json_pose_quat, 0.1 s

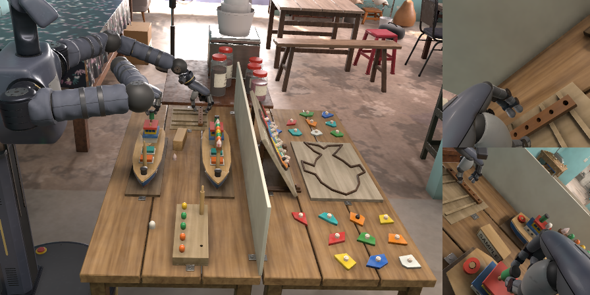R 427 159 170, 3 2 -100, 98 18 3, 5, tips 14 32 124, 16 60 125, 7 45 63, -10 43 56, -22 41 51. L 643 447 51, 0 0 -100, -100 8 0, 38, tips 15 -20 124, 23 -73 126, 6 -73 126, -10 -40 66, -21 -39 59. Camera 467 -1463 914, 13 87 -48, 99 -11 6
{"right": {"position": [0.427, 0.159, 0.170], "rotation": [0.006, 0.639, 0.769, 0.016], "gripper": 0.005, "thumb": [0.014, 0.032, 0.124], "index": [0.016, 0.060, 0.125], "middle": [0.007, 0.045, 0.063], "ring": [-0.010, 0.043, 0.056], "little": [-0.022, 0.041, 0.051]}, "left": {"position": [0.643, 0.447, 0.051], "rotation": [0.001, 0.680, -0.734, -0.001], "gripper": 0.038, "thumb": [0.015, -0.020, 0.124], "index": [0.023, -0.073, 0.126], "middle": [0.006, -0.073, 0.126], "ring": [-0.010, -0.040, 0.066], "little": [-0.021, -0.039, 0.059]}}

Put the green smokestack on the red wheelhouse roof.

{"right": {"position": [0.426, 0.160, 0.168], "rotation": [0.000, 0.639, 0.769, 0.017], "gripper": 0.000, "thumb": [0.016, 0.049, 0.118], "index": [0.018, 0.044, 0.119], "little": [-0.021, 0.041, 0.051]}, "left": {"index": [0.024, -0.073, 0.126]}}
